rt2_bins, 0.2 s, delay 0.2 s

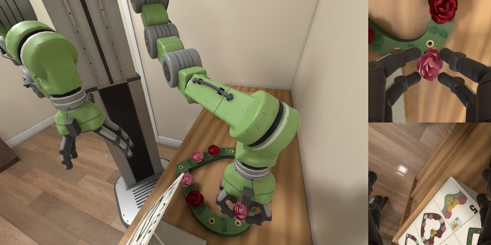R 387 -107 208, 0 0 -100, 31 95 0, 126, tips 18 -74 147, 18 74 147, -18 74 147, -18 -74 147. L 644 144 105, 0 0 -100, 77 64 0, 21, tips 18 19 146, 18 -18 146, -18 -19 145, -18 19 145. Base. Camera 773 -41 512, -73 34 -58, 48 87 -8

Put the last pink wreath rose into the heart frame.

0 128 128 128 128 128 128 0 128 128 128 128 128 128 128 128 128 128 128 128 128 129 114 128 128 128 218 128 128 128 128 127 128 128 127 128 128 129 128 128 128 128
